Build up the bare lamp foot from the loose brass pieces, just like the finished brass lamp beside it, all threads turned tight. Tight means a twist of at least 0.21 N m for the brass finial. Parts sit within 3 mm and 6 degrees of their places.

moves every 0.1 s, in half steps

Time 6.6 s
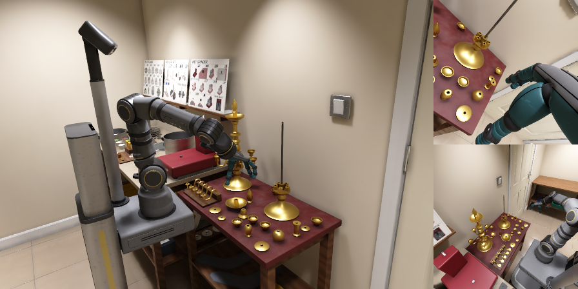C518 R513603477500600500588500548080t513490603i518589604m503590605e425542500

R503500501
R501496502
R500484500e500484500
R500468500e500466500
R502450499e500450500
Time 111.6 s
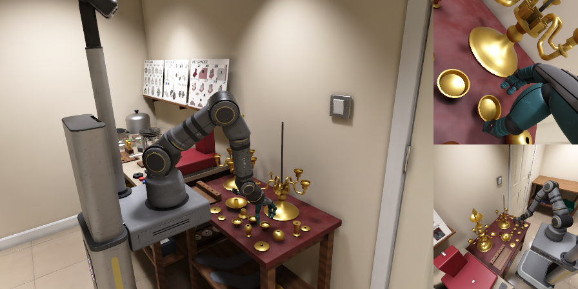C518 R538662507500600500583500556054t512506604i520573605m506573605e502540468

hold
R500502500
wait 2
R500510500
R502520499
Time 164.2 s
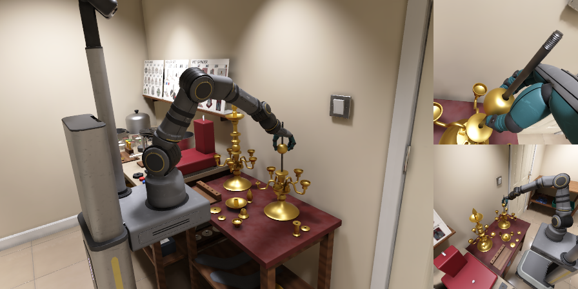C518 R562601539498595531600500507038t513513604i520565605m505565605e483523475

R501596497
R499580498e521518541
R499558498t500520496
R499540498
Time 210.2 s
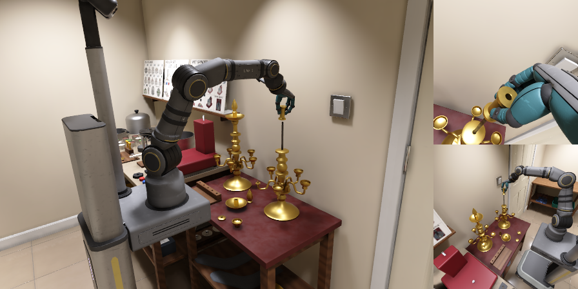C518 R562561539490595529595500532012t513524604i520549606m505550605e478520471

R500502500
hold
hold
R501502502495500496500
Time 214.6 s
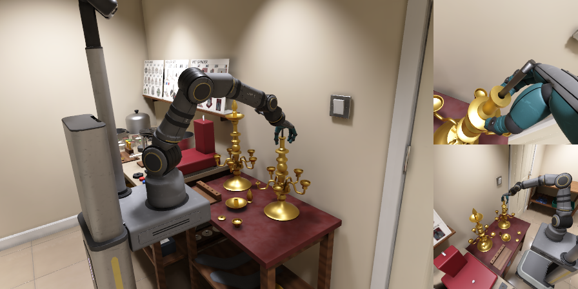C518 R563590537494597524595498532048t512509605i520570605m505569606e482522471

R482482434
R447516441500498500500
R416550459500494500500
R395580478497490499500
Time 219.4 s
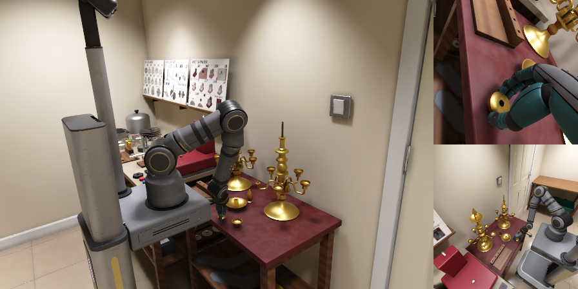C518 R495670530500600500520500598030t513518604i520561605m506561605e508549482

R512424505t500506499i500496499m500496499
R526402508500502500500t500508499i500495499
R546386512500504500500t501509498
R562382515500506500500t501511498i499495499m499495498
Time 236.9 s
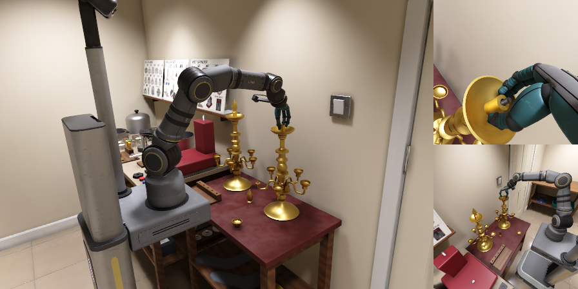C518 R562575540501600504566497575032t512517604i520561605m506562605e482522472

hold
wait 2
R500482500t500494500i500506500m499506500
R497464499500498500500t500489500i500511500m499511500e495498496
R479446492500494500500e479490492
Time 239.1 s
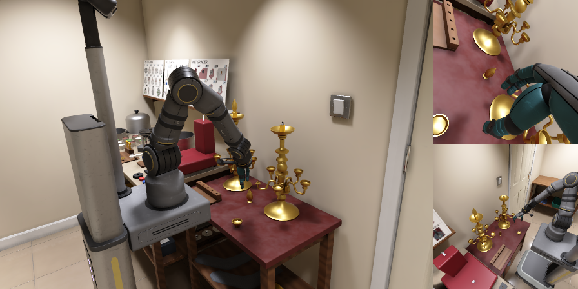C518 R519630519500600502528498596054t512506604i520573605m505573605e476521459

R463632480498488501500
R464630482498488501500
R468624484498490501500
R474608487497492499500
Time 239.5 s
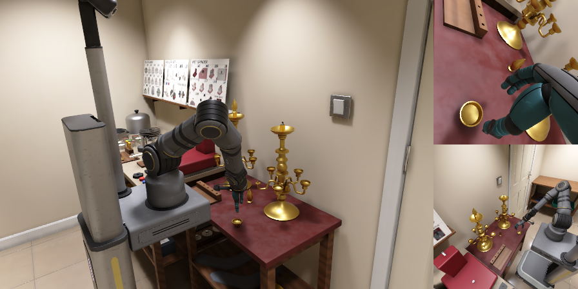C518 R512653516500600501521499598054t512506604i520573605m505573605e493543444

R484584493
R493556495500498500500
R497528499
R500510500500500500500
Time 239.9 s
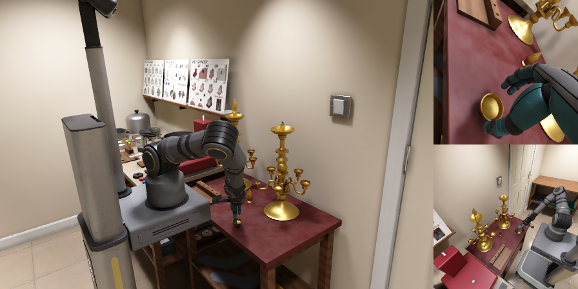C518 R511663515500600501519500598054t512506604i520573605m505573605e498556439

hold
hold
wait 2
R502510499
R502520499
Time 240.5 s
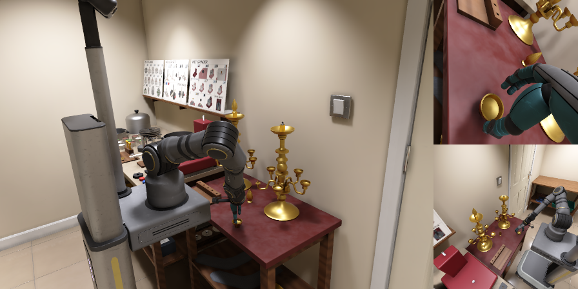C518 R511663515500600500519500598054t512506604i520573605m505573605e499557439

R502526499
R500524500
R501516502
hold
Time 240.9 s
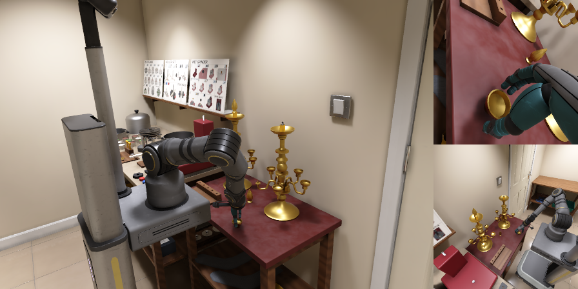C518 R511667515500600500519500598054t512506604i520573605m505573605e500561438

hold
R500500500
hold
Rt500504500i500496500m500497500
Rt500506500i500494500m500495500
hold
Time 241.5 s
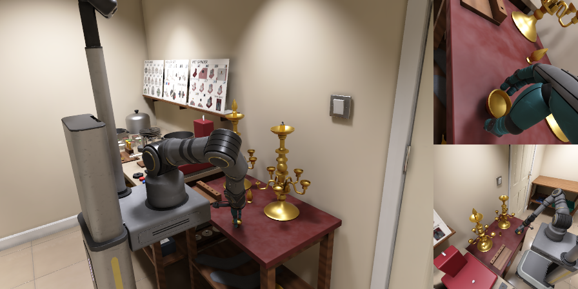C518 R511668515500600500519500598049t512508604i520570605m505571605e500562438

Rt500505500i500495500m500496500
Rt500504500i500495500m500496500
Rt500504500i500495500m500496500
Rt500504500i500498500m500496500
Rt500499500i500501500m500496500
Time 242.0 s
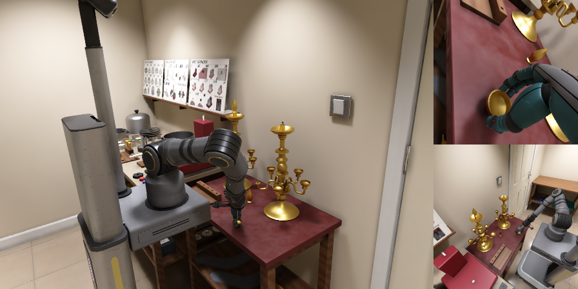C518 R511668515500600500519500598039t512513604i520565605m505565605e500562438

Rt500501500i500499500m501500500
Rt501506500i500496500m500499500
Rt501512498i500494499m500497499
Rt501510498i500496499
R500496500t501511498i499494499m500495499
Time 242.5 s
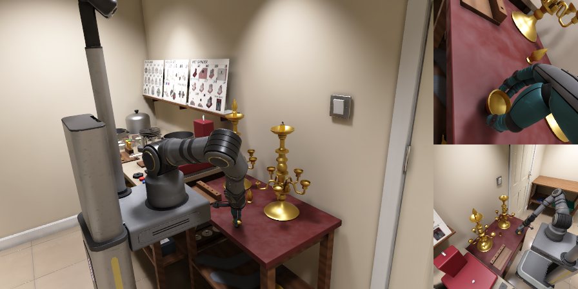C518 R511668515500600500519500598037t513515604i520564605m505565605e500562438

R500482500m500494499
R503464501
R508438507500502500500
R515420514500504500500
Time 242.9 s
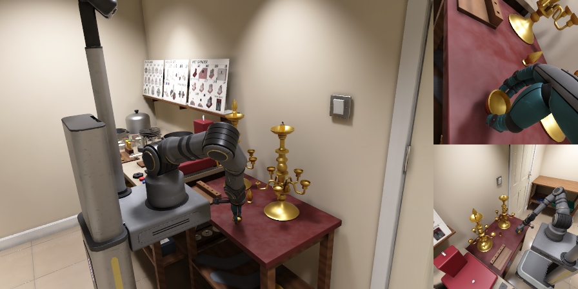C518 R511662515500600500520500598036t513515604i520564605m505564605e498556439

R530406531500508500500t501512498i500493499m500494499
R544404548501514497500t501514498i500492499
R559406561501518497500
R564408567501520497500
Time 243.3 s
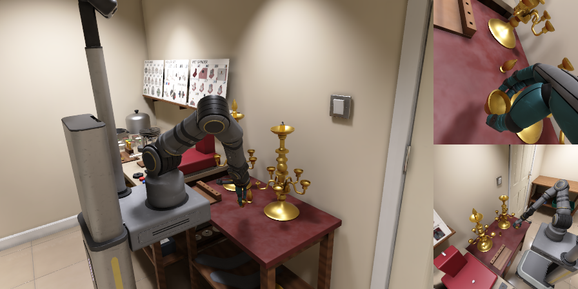C518 R518645522501600500527500596036t513515604i521563605m505564605e494539450

R568410569501520497500m500493498
R567410572500520496500e454428612
R564416569501520495500e451442610
R558428563501518495500e456460595
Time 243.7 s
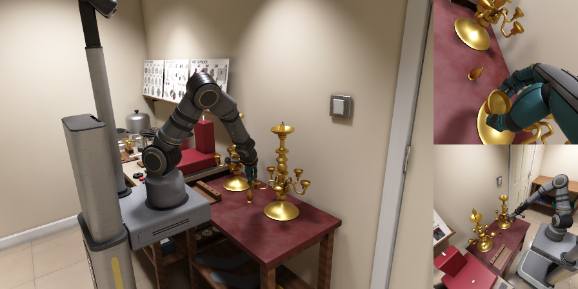C518 R530630535503600500539499592036t513515604i521563605m505564605e487525470

R542464545502512496500e484488556
R526500524e512508521
R512516509e522514501
R505510501500502500500e514508496
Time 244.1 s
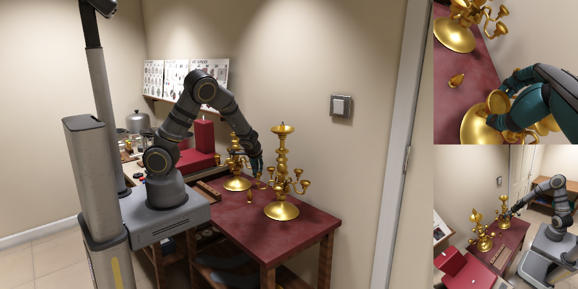C518 R536627541504600500544498590036t513515604i521563605m505564605e486524477

R503502501e503502498
hold
R500500500
hold
R500502500
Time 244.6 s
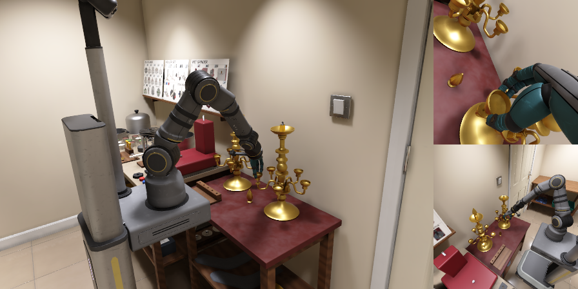C518 R536627541505600500544498590036t513515604i521563605m505564605e487525477

R500506500
R500508500
R500508500
R500510500
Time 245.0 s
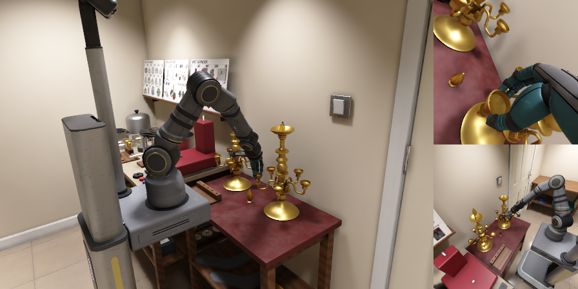C518 R536628541505600500544498590036t513515604i521563605m505564605e488526476

R500510500
R500508500
hold
hold
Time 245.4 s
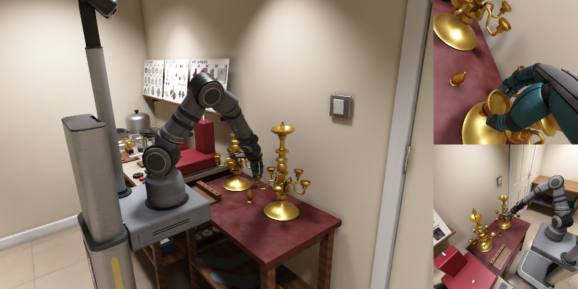C518 R536630541505600500544498590036t513515604i521563605m505564605e490527475

hold
R502504499
R502508499
R502508499
R502504499
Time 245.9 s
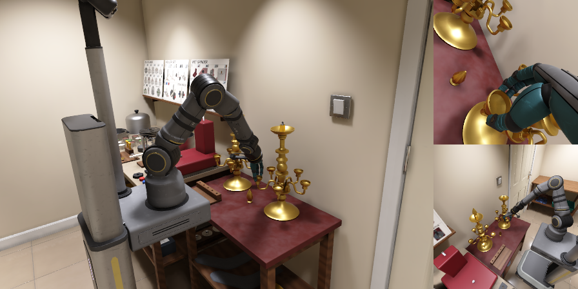C518 R536631541505600500544498590036t513515604i521563605m505564605e491528474

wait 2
Rt501511498i499495499m500495499
Rt500504500i500498500m500498500
Rt500499500i500501500m500501500
Rt500499500i500501500m500501500
Rt500498500i500502500m500502500
Rt500498500i500502500m500502500
Rt500495500i500506500m500506500
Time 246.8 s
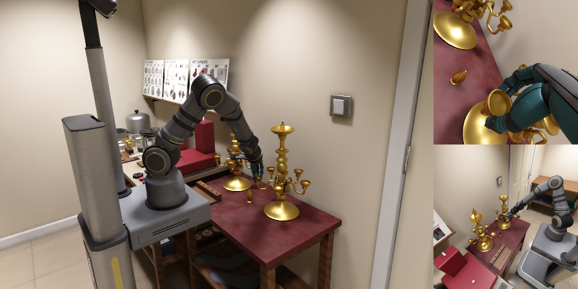C518 R536631541505600500544498590042t513511605i521566605m506567605e491528474

Rt500495500i500506500
hold
Ri499502500
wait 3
R500484500
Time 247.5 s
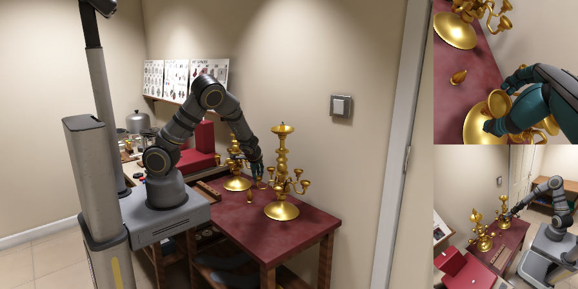C518 R536631541505600500544498590051t513507605i520571605m506571605e491528474

R500470504
R494464522500502500500
R489472545499504503500
R481506571500508504500
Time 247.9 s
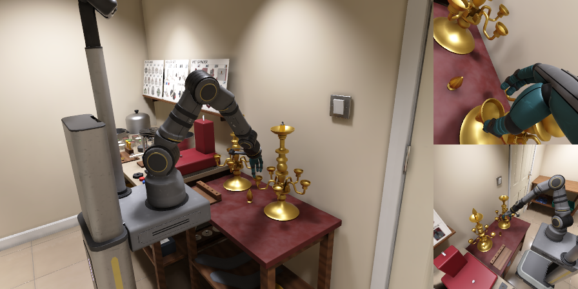C518 R535626544504600500545498589052t513507605i520571605m506571605e486524480

R479542587500508504500
R478576585500508504500
R480592577500508504500
R482594561
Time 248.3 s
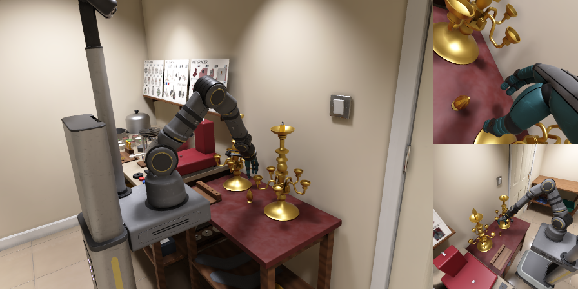C518 R531637559501600500549500587052t513507605i520571605m506571605e493532490

R488590546501506502500
R495572526
R498554513
R499530503e526536489
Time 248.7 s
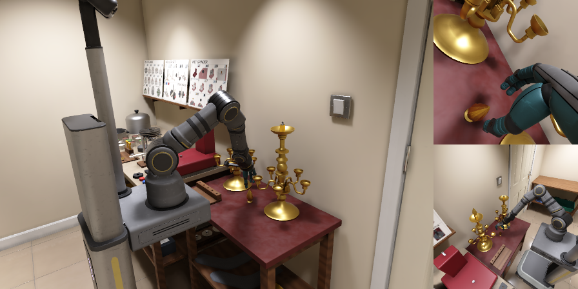C518 R530651565500600500552500586052t513507605i520571605m506571605e503545493

hold
hold
hold
hold
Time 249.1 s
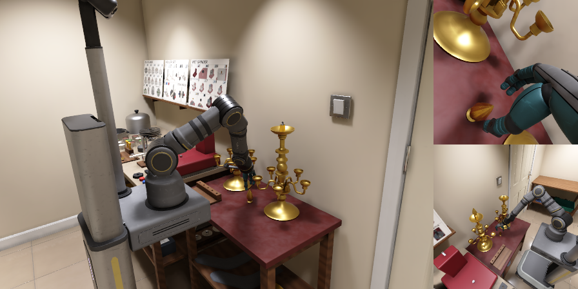C518 R530653565500600500552500586052t513507605i520571605m506571605e505547491

R502516499m500499500
R500536500t500505500i500498500m500498500
R500556500t500502500
R502560499t500502500i500499500
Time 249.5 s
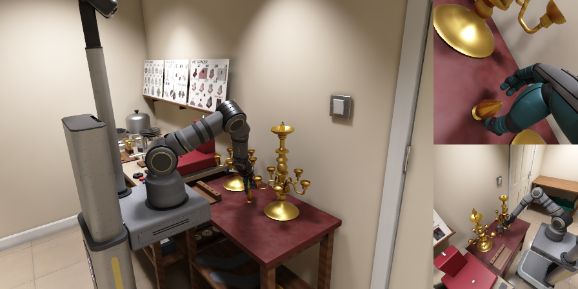C518 R529660565500600500552500586048t513509605i520570605m506570605e508552491

R502556499t500507500i500496500m500496500
R502544499t500501500i500499500m500499500
R500528500t500506500i500496500m500497500
Rt500498500i500499500m499500500
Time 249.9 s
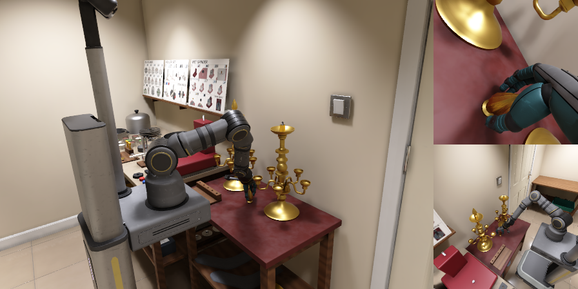C518 R530667565500600500552500586041t513514605i520567605m506567605e511560491

Rm499500500
Ri500501500m500501500
hold
Rt500503500i500497500m501497500
Rt500505500i500495500m500495500
Rt500505500i500495500m500495500
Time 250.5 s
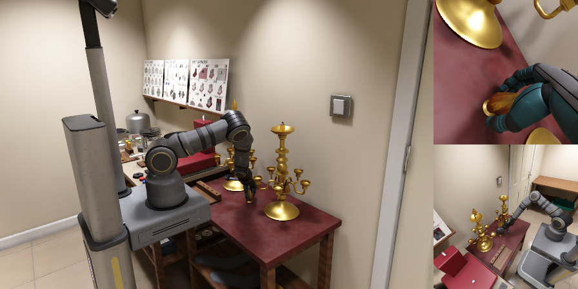C518 R530667565500600500552500586039t513513605i520565605m506565605e511561491

Rt500505500i500495500m500495500
Rt500505500i500495500m500495500
Rt500505500i500495500m500495500
Rt500505500i500495500m500495500
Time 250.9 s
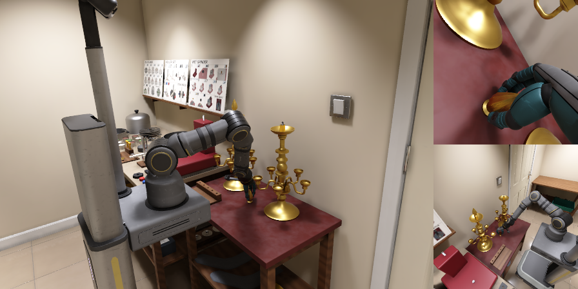C518 R530667565500600500552500586027t513519605i520559606m505559605e511561491

Rt500505500i500494500m500495500
Rt500502500i500498500m500499500
Rt500508498i500496499m500497499
Rt501514496i499494498m500495498
Rt502518495i499492498m500493497
R500496500i499492497
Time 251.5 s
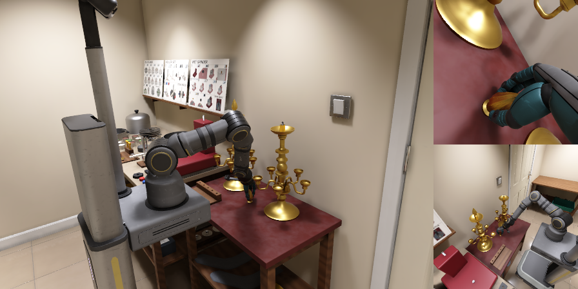C518 R530667565500600500552500586023t513521605i520557606m506557605e511561491

R500480500t501517495i499490497m499491497
R500460500e490466494
R502430496500498500500
R504406491500496500500
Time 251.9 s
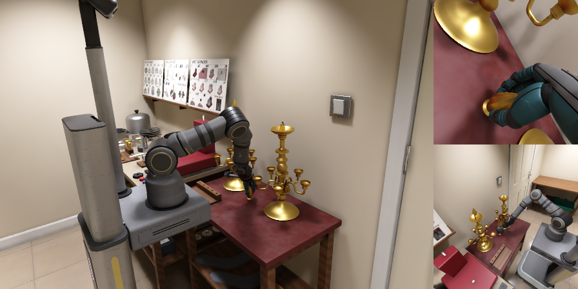C518 R530661565500600500552500586022t513521605i521556605m505556605e509556490

R509384483500492500500
R513374474500490500500
R519366468500488500500
R519364466501486502500
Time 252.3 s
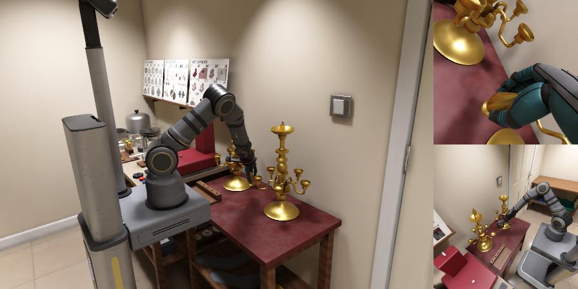C518 R532640561501600500546500589022t512521605i521556605m505556605e496535491

R521360465501484502500
R520360463499484503500
R522360462498484501500
R522362462498486501500
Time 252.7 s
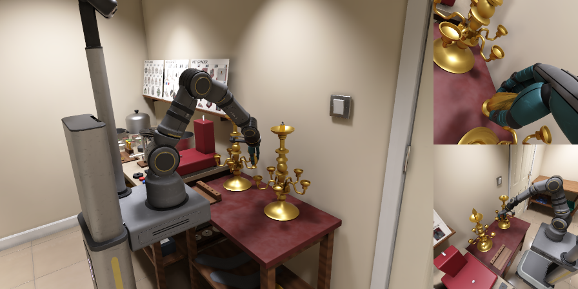C518 R535615555500600501538499593022t512521605i521556605m505556605e479522490

R522362462498484501500t503518495
R522362462498484501500
R522362462498484501500
R523362461500484500500
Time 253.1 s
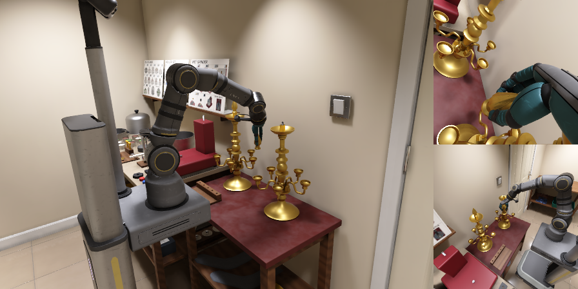C518 R539591549500600500528500596022t513521605i521556605m505556605e470517486

R531364461500484500500
R541366462500482500500
R560374467498478501500
R576388472498476501500
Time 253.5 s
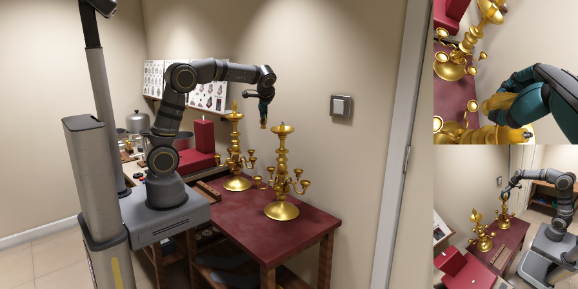C518 R545567542500600500517500598022t513521605i521556605m505556605e472518484

R593422481498476501500
R597458487500478500500
R573502494500484500500
R542528496
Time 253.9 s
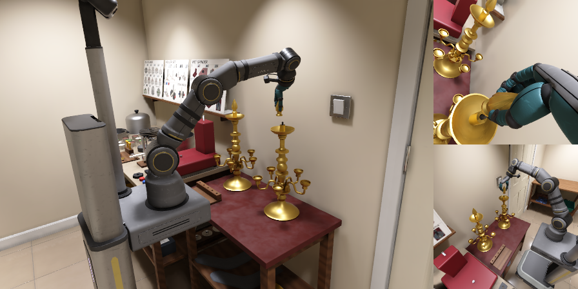C518 R561557540500600500503500600022t513521605i521556605m505556605e491530488

R512528497500496500500
R502514499
hold
hold
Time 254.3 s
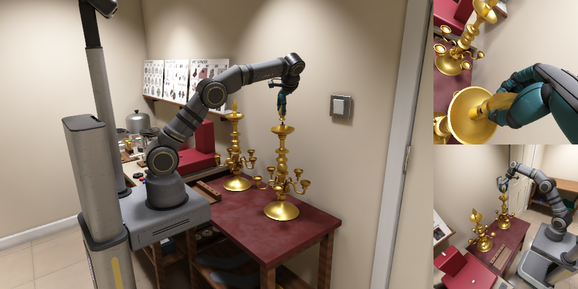C518 R562561540500600500502500600022t513521605i521556605m505556605e493531489

hold
R502502499t501518495
R502508499
R502510499
R502508499
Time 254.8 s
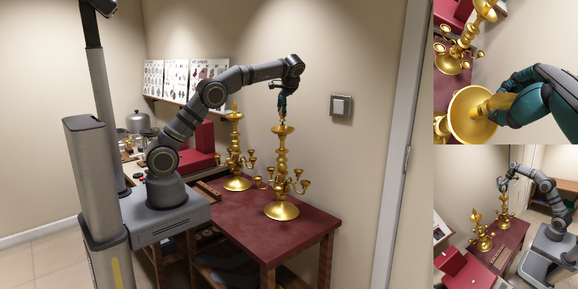C518 R562562540500600500502500600022t513521605i521556605m505556605e493531488

R500508500
R500510500
R500508500
hold
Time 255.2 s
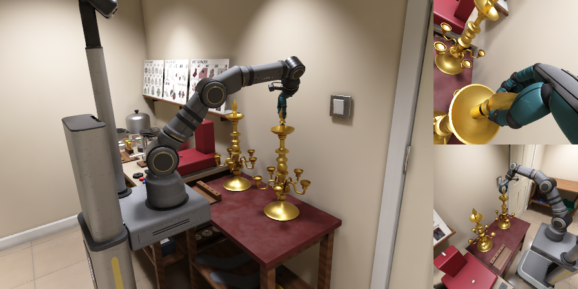C518 R562564540500600500502500600022t513521605i521556605m505556605e493531488

hold
hold
R499500498499514498500
R499504498501530497500
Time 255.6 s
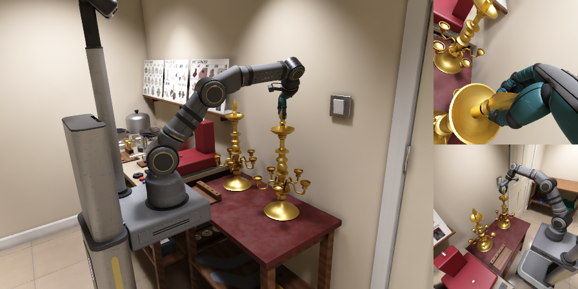C518 R563565540500600499506501600022t513521605i521556605m505556605e492530488

R497502499501560497500
R497500499499584498500
R500500500499606498500
R500500500499618498500
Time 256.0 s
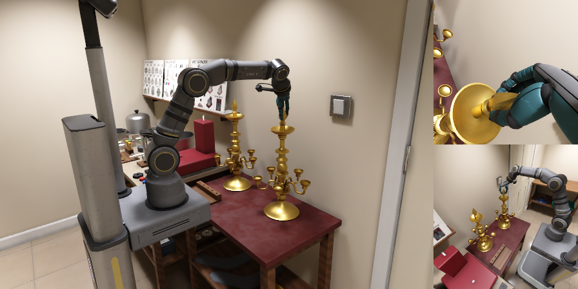C518 R562565540501600499548501588022t512521605i521556605m505556605e479522488

R501498497500622500500
R502500499500624500500
R502500499500624500500
R502500499499624498500i497490497m501492497
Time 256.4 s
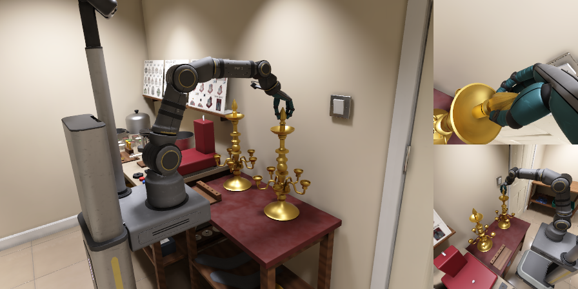C518 R562565540499600499598501522022t512522605i521556605m505556605e470518491

R502498499499626498500
R502498499496626498500
R502498499496622498500
R502498499497612499500
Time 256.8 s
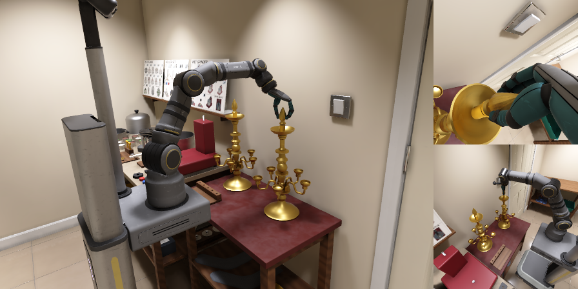C518 R562565540499600499586501448022t512521605i520556605m506556605e474525504

R501498497499592498500
R501498497497570499500
R501498497498542501500
hold
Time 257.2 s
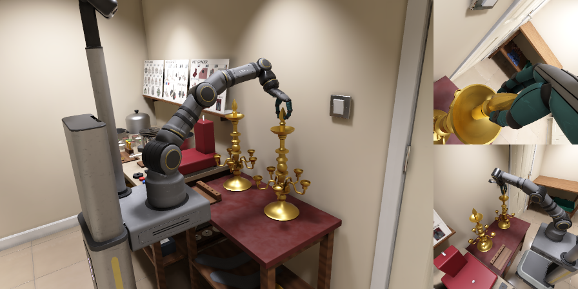C518 R562565540499600499559500419022t511521605i519556605m506556605e484537514

hold
Rt504518495i499491498
hold
hold
hold
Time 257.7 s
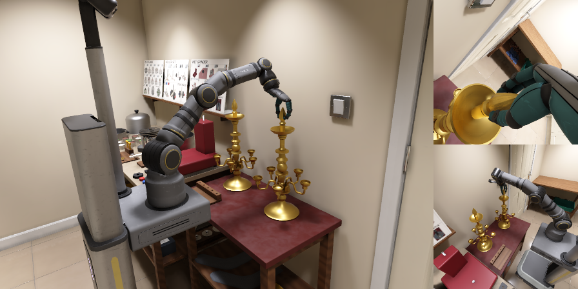C518 R562565540498600499558500419022t512521605i520556606m506556605e485538514

R501500497500498500500t502509498i499495499m500496499
R501500497499494498500t499500500i499500500m500499500
R499498498501480497500t500499500i500501500m500501500
R500496500501460497500t500499500i500502500m500502500
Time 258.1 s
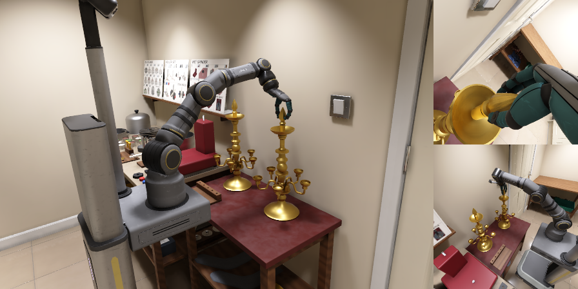C518 R562565539499600499562500421025t512519605i520557606m506557606e483536513

R499496498502430499500t500499500i500502500m500503500
R499496498502404499500t500498500i500503500m500503500
R499498498502386499500t500495500i500505500m500505500
R499498498502378499500t500497500
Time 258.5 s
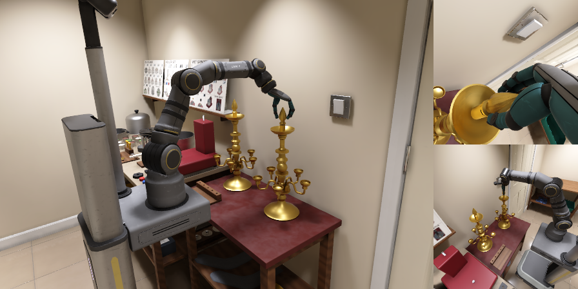C518 R562565539500600499593500463031t512517605i520560606m506561606e472523502

R502498499500374500500
R502498499500372500500
R503498498503372501500
R503498498503372501500
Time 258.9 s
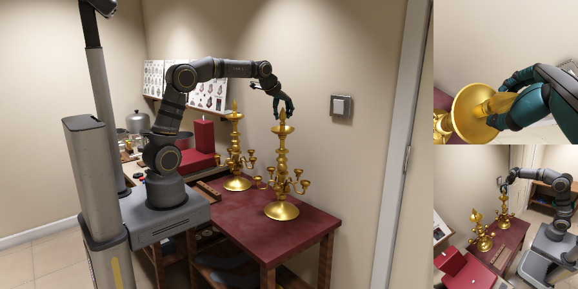C518 R562565539499600499588501548036t512515605i520563606m506563606e470518490

R503498498503370501500
R504498500503370501500
R504498500503374501500
R503498501503382501500
